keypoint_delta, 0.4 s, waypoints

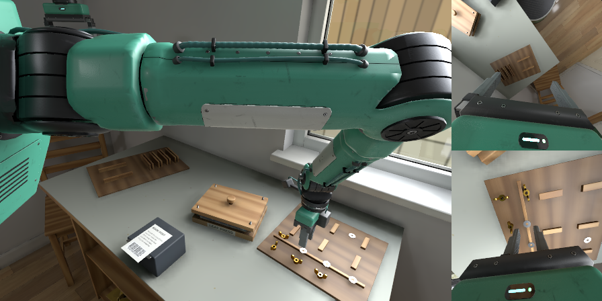R 239 548 538, 0 100 0, 66 0 75, 30. L -470 73 854, 0 100 0, -100 0 -1, 110. Base. Camera 614, 1 45 90, 100 -1 0

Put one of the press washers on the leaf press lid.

R500539500 L500500500500500500500500500 B500500500
